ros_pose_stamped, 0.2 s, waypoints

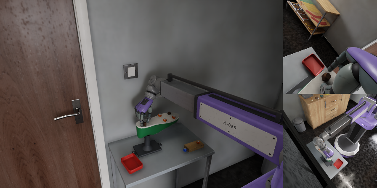R 709 116 208, 0 0 -100, -33 94 0, 13, tips 15 24 122, 15 71 123, 7 34 80, -9 31 76, -18 32 66. Base. Camera -53 488 755, 83 -39 -41, -43 -90 -2
pose: {position: {x: 0.7091, y: 0.1159, z: 0.2079}, orientation: {x: 0.168, y: -0.986, z: 0.002, w: 0.000}}
gripper: {position: 0.0134}
thumb: {thumb_x: 0.0149, thumb_y: 0.0242, thumb_z: 0.1219}
index: {index_x: 0.0154, index_y: 0.0714, index_z: 0.1230}
middle: {middle_x: 0.0070, middle_y: 0.0338, middle_z: 0.0802}
ring: {ring_x: -0.0086, ring_y: 0.0307, ring_z: 0.0762}
little: {little_x: -0.0177, little_y: 0.0318, little_z: 0.0656}
base: {forward: 0.0000, left: 0.0000, turn_left: 0.000}

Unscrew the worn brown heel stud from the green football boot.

pose: {position: {x: 0.7082, y: 0.1164, z: 0.2105}, orientation: {x: -0.087, y: -0.996, z: 0.003, w: -0.001}}
gripper: {position: 0.0137}
thumb: {thumb_x: 0.0150, thumb_y: 0.0237, thumb_z: 0.1220}
index: {index_x: 0.0150, index_y: 0.0716, index_z: 0.1228}
middle: {middle_x: 0.0060, middle_y: 0.0348, middle_z: 0.0831}
ring: {ring_x: -0.0090, ring_y: 0.0311, ring_z: 0.0773}
little: {little_x: -0.0178, little_y: 0.0324, little_z: 0.0707}
base: {forward: 0.0001, left: -0.0001, turn_left: 0.000}
